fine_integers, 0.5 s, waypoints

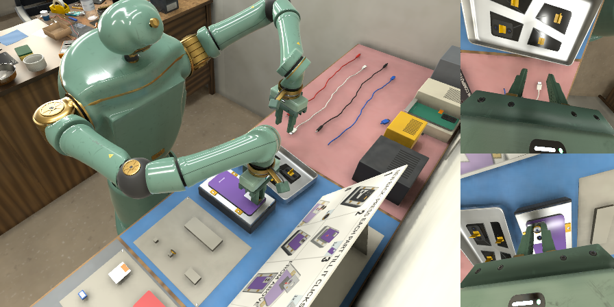R 607 22 64, 0 0 -100, 0 -100 0, 16. L 512 270 108, 0 -1 -100, -99 15 0, 40. Base. Camera 901 -401 790, -46 50 -73, 74 67 -1
60707,2169,6423,31409,39,65,1605,51249,26960,10781,20472,-23751,66,4017,0,0,0

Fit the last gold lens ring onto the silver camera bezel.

60736,2138,6438,31419,130,-8,2605,51179,26932,10728,20511,-23785,70,4017,17,32,-2
